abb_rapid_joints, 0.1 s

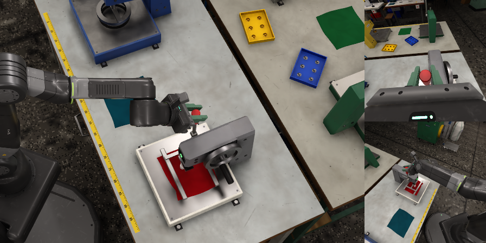R joints 60 23 81 29 25 145, 368 -552 1158, 57 -58 -58, -71 -71 0, 27. Torso joints 462. Camera -374 -697 2580, 44 12 -89, 35 -94 5
MoveAbsJ [59.7,23.5,80.8,28.7,24.9,144.9], vmax, fine, tool0;
g_MoveTo 27.1;
Set_torso [462.1];

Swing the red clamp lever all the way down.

MoveAbsJ [61.4,20.0,85.9,35.1,23.8,138.0], vmax, fine, tool0;
g_MoveTo 0.5;
